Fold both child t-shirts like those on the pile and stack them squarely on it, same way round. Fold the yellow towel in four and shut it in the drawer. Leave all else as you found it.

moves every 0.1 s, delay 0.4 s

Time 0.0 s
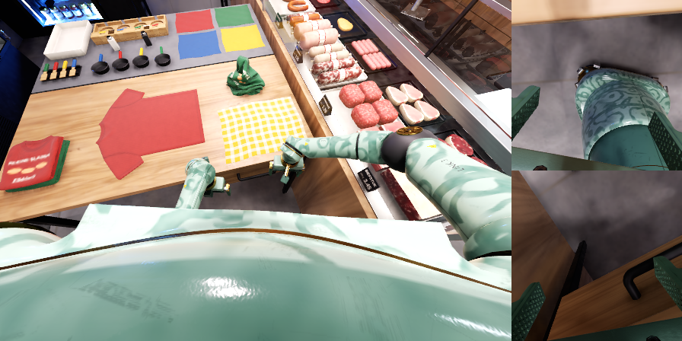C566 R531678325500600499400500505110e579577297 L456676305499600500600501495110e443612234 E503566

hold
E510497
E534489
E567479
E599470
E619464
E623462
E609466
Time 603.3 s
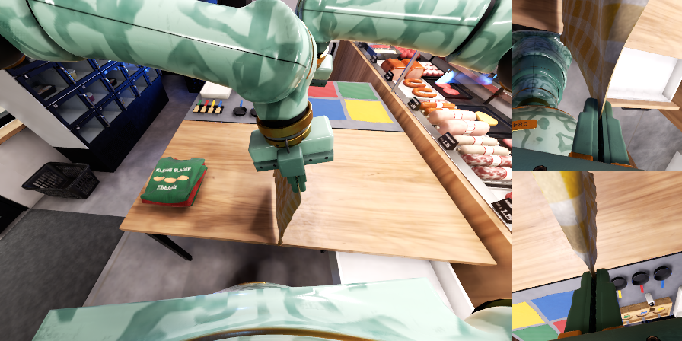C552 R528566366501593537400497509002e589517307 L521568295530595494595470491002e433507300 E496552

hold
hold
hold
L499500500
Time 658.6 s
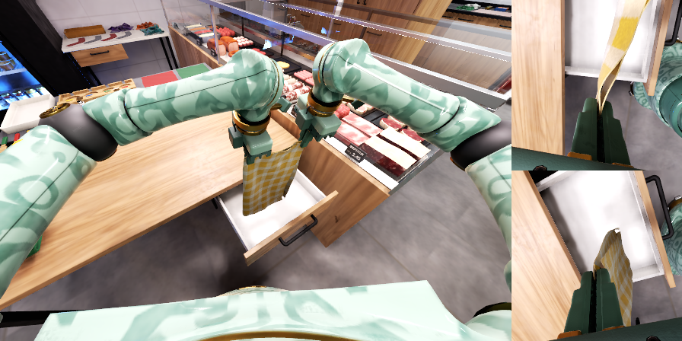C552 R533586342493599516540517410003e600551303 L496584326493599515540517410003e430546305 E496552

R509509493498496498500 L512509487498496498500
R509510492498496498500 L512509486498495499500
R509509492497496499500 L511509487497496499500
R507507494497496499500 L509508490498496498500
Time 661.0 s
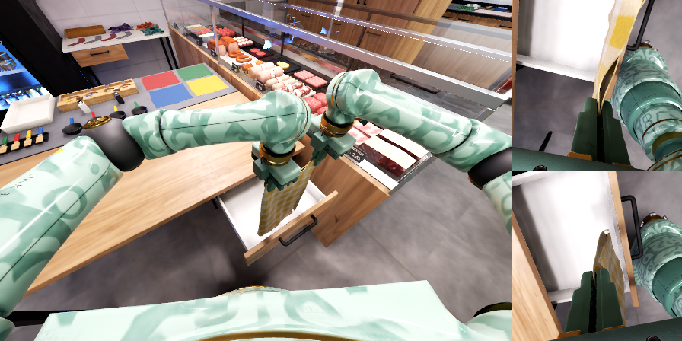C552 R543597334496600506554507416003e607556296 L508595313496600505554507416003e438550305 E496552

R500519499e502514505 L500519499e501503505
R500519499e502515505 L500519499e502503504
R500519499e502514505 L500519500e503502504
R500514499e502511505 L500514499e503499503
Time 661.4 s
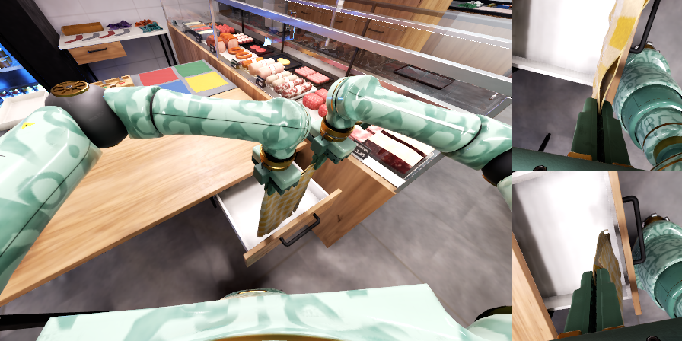C552 R543599332496600506554507416003e609552295 L508597311496600505555507417003e438537306 E496552

Re502505504 Le502493501
hold
L499499499
hold
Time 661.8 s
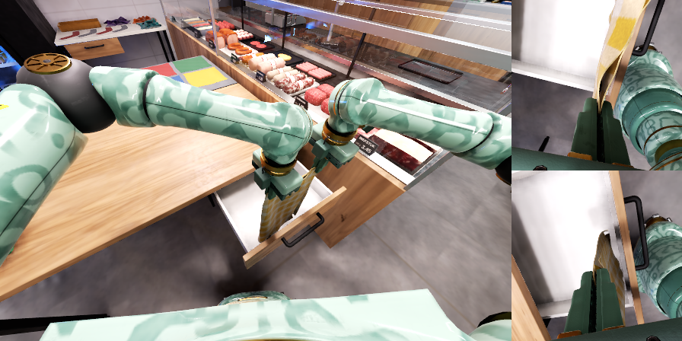C552 R543598328496600506554507416003e611549294 L509597308496600505555507416003e440528304 E496552

hold
hold
hold
R498503501 L499504501
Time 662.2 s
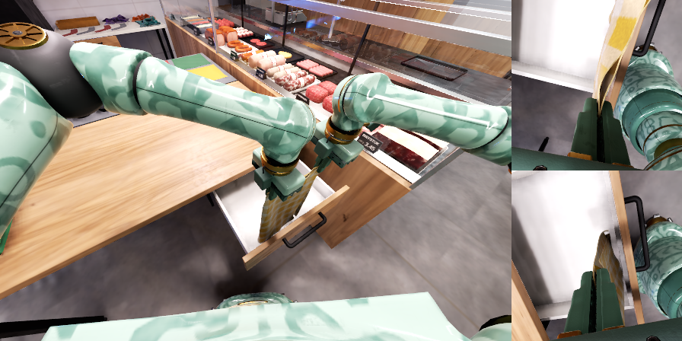C552 R544596327496600506554507416003e612546293 L509594306496600505554507416003e440522303 E496552

R496507504 L497508504501500500500
R494511508500499499500 L494511508
R492513511 L492513511
R490512513501500500500 L490513513
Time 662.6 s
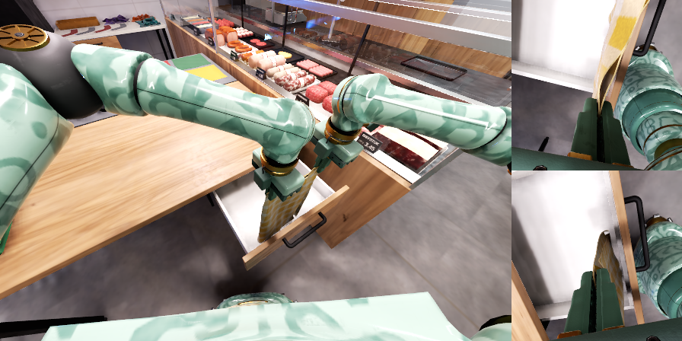C552 R543596327496600506554507416003e612546293 L509594306496600505554507416003e440523303 E496552

R490511515 L490511515501500500500
R490510515 L490510514
R490509515502500501500 L489509515502500501500
R490509515 L489509516
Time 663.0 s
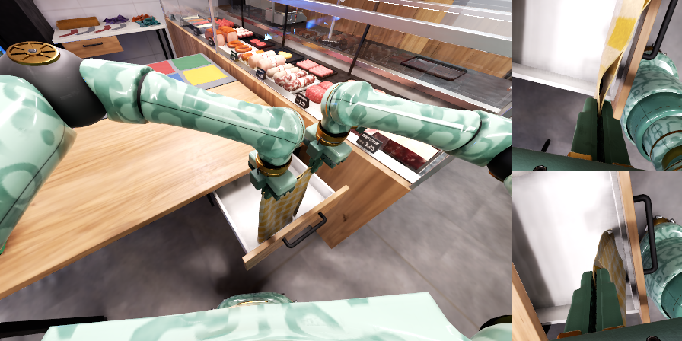C552 R540601331496600505555507417003e608549296 L506600310496600506554507416003e439526304 E496552

R489508515502500501500 L490509516502500501500
R489508516503500501500 L489508516503500501500
R489508516503500502500 L489507516503500501500
R489507516503500502500 L489508516502499502500
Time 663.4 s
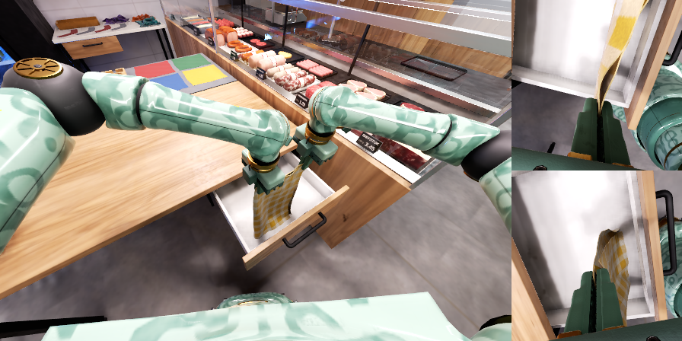C552 R536606338495600507555508417003e603553299 L501604317495600508554509416003e435530304 E496552

R490507516503500502500 L489508516503499502500
R490509516503500502500 L490509516503500502500
R489510515503500502500 L490510515503500502500
R490511515504500502500 L490511514503500502500
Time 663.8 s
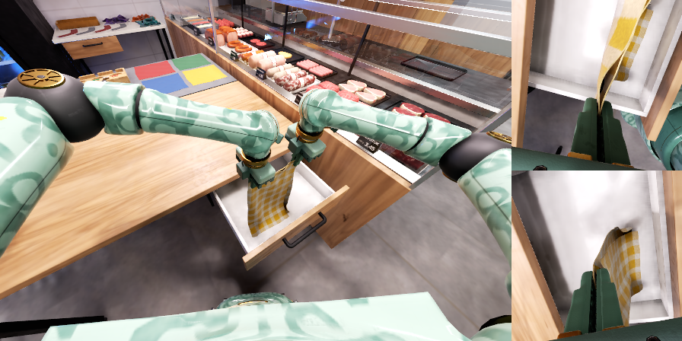C552 R531610345493599510554512417003e597556301 L497608325493599511554513417003e432533304 E496552

R491511514504500502500 L490512514503500501500
R491512513503500502500 L491513514504500501500
R491513513503500502500 L491513513504500502500
R491514512504500502500 L491513512503500502500
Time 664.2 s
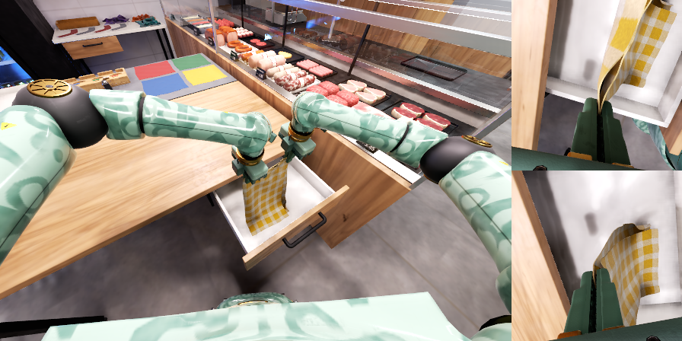C552 R526614353491599514554517418003e591560303 L492612332490598515554518418003e431536304 E496552

R492515512504500502500 L492515511503500502500
R493516511503500502500 L493516511504500502500
R494516509503500502500 L494517509503500502500
R494517508504500502500 L494517508503500502500
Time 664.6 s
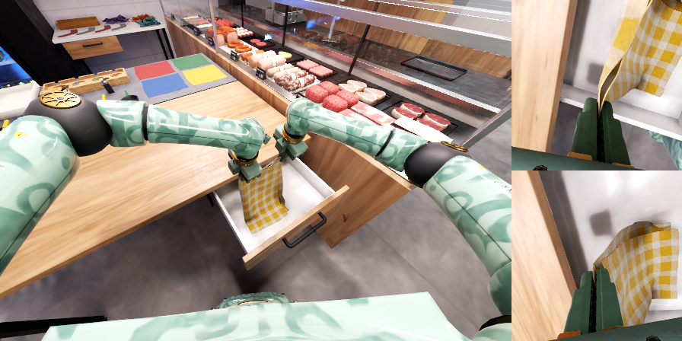C552 R522620359488597519553522418003e587564304 L488618338488597519553523419003e430541304 E496552

R495518508504500502500 L495518507504500502500
R496518507503500502500 L495519507504500502500
R497518505503500502500 L496518505503500502500
R498515503503500501500 L498515503
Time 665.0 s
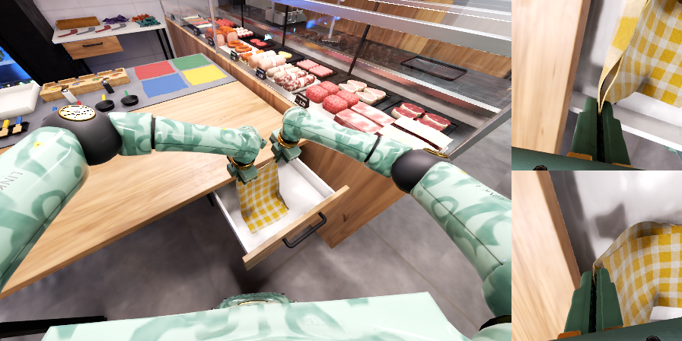C552 R519627364485596523553528420003e582568304 L485626343485596523553528420003e431546304 E496552

R499511501502500501500 L499510501502500501500
R499505500 L499505501
hold
L500499499
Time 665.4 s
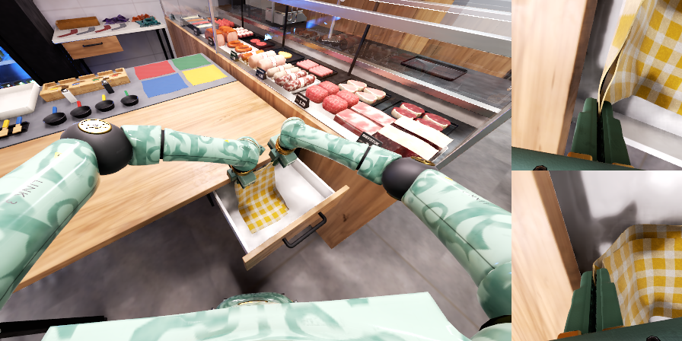C552 R517636367482595527552533421003e579573302 L483634346482594527552533421003e433551303 E496552

hold
hold
hold
hold
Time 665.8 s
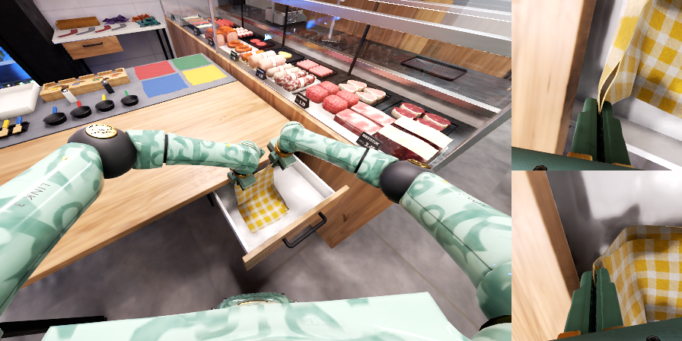C552 R517638367482594528552534421003e579574302 L482636346481594529552534422003e434553303 E496552

R500504499501501501500 L500504499501501501500
R501509496502502501500 L500509497501502501500
R502513492503502501500 L500513494502503501500
R503514489503502501500 L500514492502503501500
R505515486501502501500 L503515488
R508513484499502500500 L506513485499501500500
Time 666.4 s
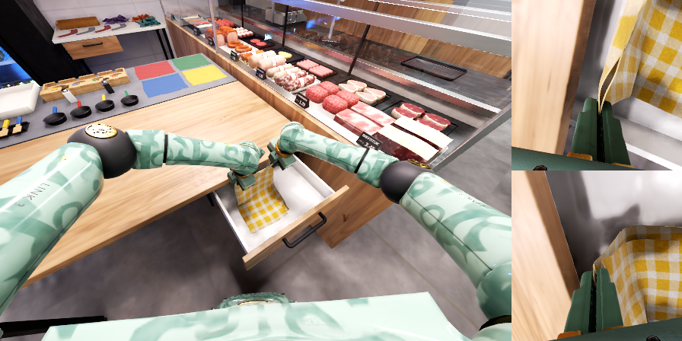C552 R517639367481594529551534421003e579575301 L482637346481594529551535422003e434554303 E496552

R508511482 L507511483499502499500
R509511482499501499500 L508510482499502499500
R509511482498501499500 L508510483e507504498
R509511482498501499500 L508511483498500500500
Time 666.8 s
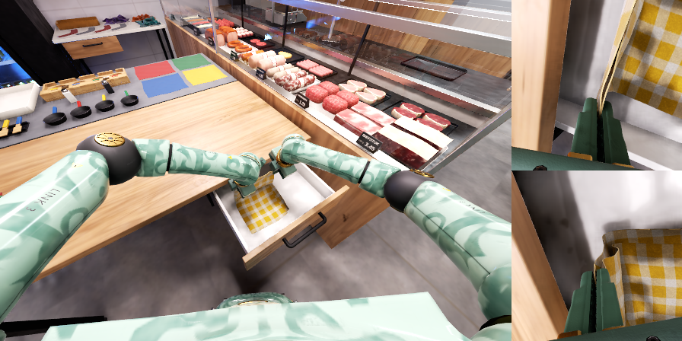C552 R519645362481593532548537421003e582579298 L483643343481593532548537420003e435558302 E496552

R508513483498501499500 L508513483497501499500
R508514483497501498500 L507514484496501498500
R508514484495501497500 L507514484496500497500
R508515485495500497500 L508515484496500497500
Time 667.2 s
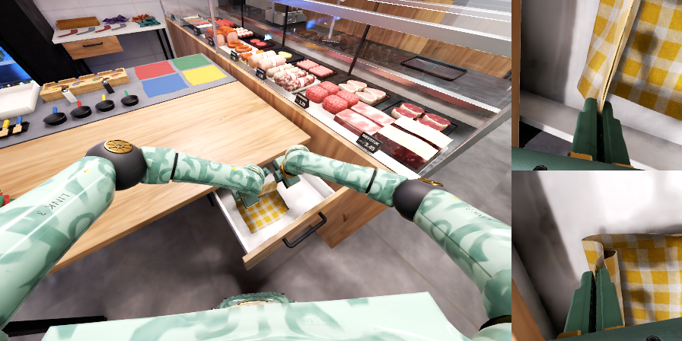C552 R522651355483594531547535419003e587581294 L487649336483593531546536419003e436561301 E496552

R508516485495500497500 L508515485495501497500
R508516485496500497500 L507515486495501497500
R506513488497500498500 L505513488496500498500
R504509492497501499500 L504509492498500499500
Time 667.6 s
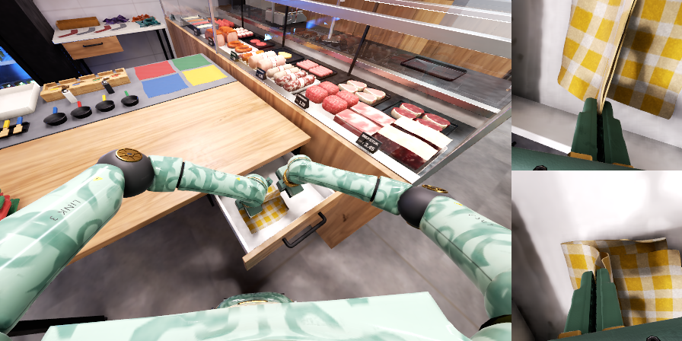C552 R526657347486595526547530417003e590583291 L490655329485596526547530417003e438565300 E496552

R502504496 L502504496
hold
hold
hold
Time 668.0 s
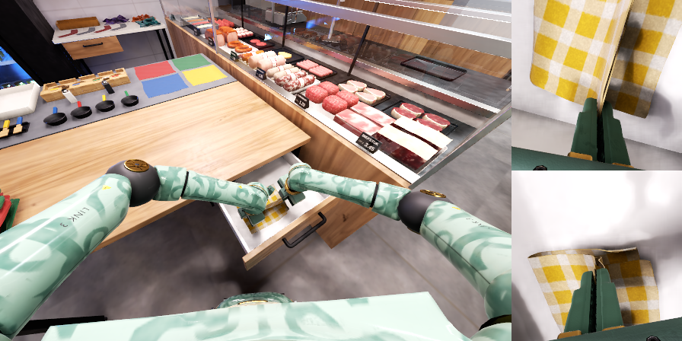C552 R529664341489597520548523415003e590585289 L493662323489598519547522415003e439570297 E496552

R500500500 L500500499499500500500
R501502498499500499500 L501502498499500499500
R502504496498500498500 L502503496498500499500
R502504496 L502504496498500499500
R502504496498500499500 L502504496498500499500
